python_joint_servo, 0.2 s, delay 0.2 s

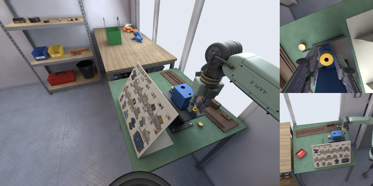R joints 94 104 -72 112 -70 101 22, 573 -245 199, 0 0 -100, 0 100 0, 31. Torso joints 609. Base. Head 0 42. Camera 240 0 586, 74 0 -67, 0 -100 0
arm.servo_j([1.643, 1.819, -1.256, 1.961, -1.220, 1.755, 0.387])
arm.gripper.move(0.031)
torso.move(0.609)
base.move(0.000, 0.000, 0.000)
head.move(0.001, 0.734)

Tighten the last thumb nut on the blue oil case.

arm.servo_j([1.645, 1.823, -1.258, 1.958, -1.212, 1.751, -0.578])
